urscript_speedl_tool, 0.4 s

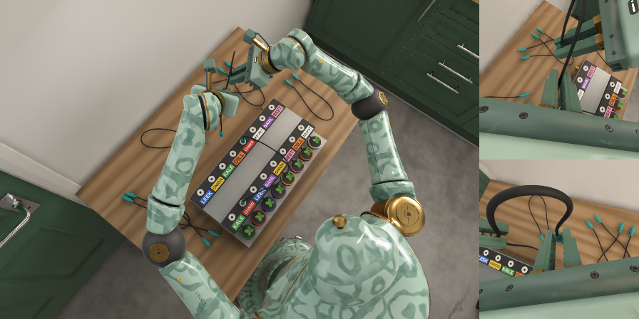R 17 749 501, -69 72 9, 13 0 99, 12. L -4 717 435, 23 71 67, 95 -2 -30, 6. Base. Camera 1030, 5 95 32, 100 -5 0

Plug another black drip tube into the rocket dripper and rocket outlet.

speedl(in_tool([0.156, -0.007, -0.155, 0.00, 0.00, 0.00]), a=5) # right
rq_move(254) # right
speedl(in_tool([-0.007, 0.000, 0.001, 0.01, 0.01, 0.01]), a=5) # left
rq_move(185) # left
set_base([0.000, 0.000, 0.000])
